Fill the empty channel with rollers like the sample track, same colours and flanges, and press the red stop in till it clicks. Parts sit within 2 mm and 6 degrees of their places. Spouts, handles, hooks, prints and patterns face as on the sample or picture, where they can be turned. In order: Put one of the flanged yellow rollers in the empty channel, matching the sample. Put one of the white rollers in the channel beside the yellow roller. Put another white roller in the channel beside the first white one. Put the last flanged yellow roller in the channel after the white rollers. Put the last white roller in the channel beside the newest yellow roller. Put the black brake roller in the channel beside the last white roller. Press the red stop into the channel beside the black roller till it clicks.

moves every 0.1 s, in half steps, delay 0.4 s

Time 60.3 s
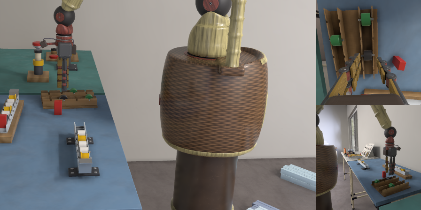C518 R414641742500600500525500403040e472484726

R506544502499500497500
R501528503500498500478
R500514500
R504506499
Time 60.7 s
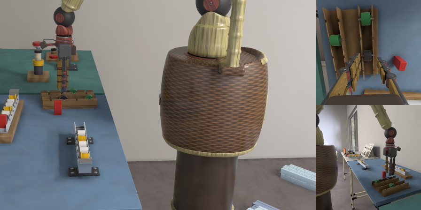C518 R415645742501600499525499403040e470487727

hold
hold
hold
R501498498
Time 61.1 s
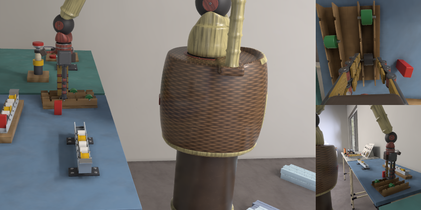C518 R415650742501600499526499404039e469491727

hold
hold
hold
R503486499
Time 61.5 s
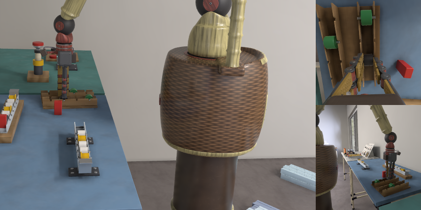C518 R415649742501600499526499404023e469491727

R503470499
R504446495
R508430484
R514426458500490500500
R525436428501478498500
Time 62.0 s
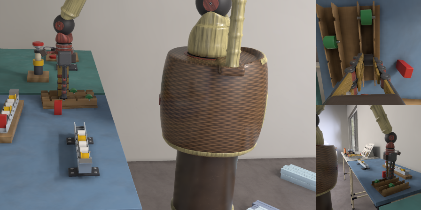C518 R414648742501600499526499404023e470489727

R530454407501464498500
R532468397498454499500
R536482392498448499500
R536488392498448499500
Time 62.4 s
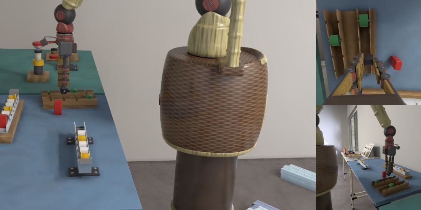C518 R416636737500600499530499405023e476478721

R535492394498448499500
R535496394498448499500
R536498392498448499500
R535498394497448501500
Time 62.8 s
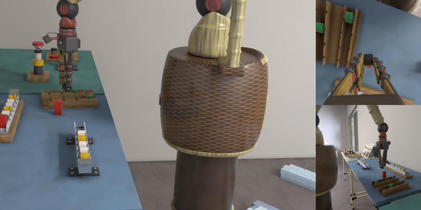C518 R423630716501600500559499419023e480472709

R535498394497448501500
R537498394497448501500
R535496394498448499500
R535498394498446499500
